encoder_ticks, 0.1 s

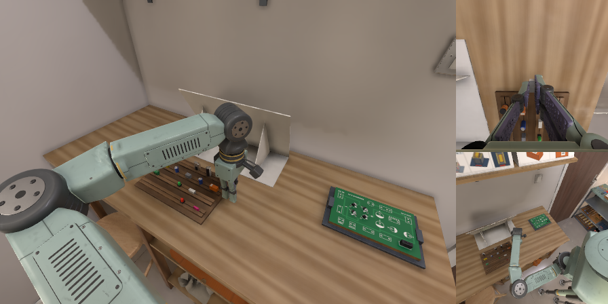R joints -61 99 79 120 77 95 59, 635 -4 71, 1 0 -100, -86 51 -1, 9. Torso joints 619. Base. Camera 242 1 541, 78 1 -62, 1 -100 0
1357,3172,2949,3418,2928,3124,2723,9,619,0,0,2048

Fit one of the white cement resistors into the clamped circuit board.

1431,3186,2951,3437,2915,3107,2630,0,619,0,0,2048
